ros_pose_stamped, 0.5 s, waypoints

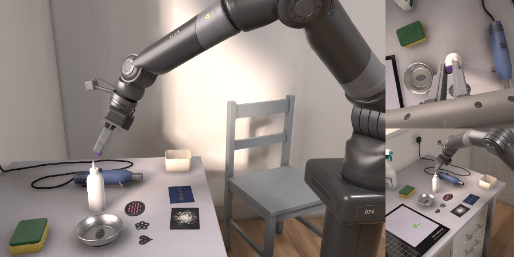R 15 -733 923, 2 -50 -87, -100 -3 0, 12. Camera 850 -554 1228, -95 7 -30, 8 100 0
pose: {position: {x: 0.0153, y: -0.7330, z: 0.9228}, orientation: {x: 0.693, y: -0.673, z: 0.187, w: 0.180}}
gripper: {position: 0.0119}

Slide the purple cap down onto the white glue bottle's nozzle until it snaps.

pose: {position: {x: 0.0145, y: -0.7492, z: 0.9087}, orientation: {x: 0.693, y: -0.673, z: 0.187, w: 0.180}}
gripper: {position: 0.0003}
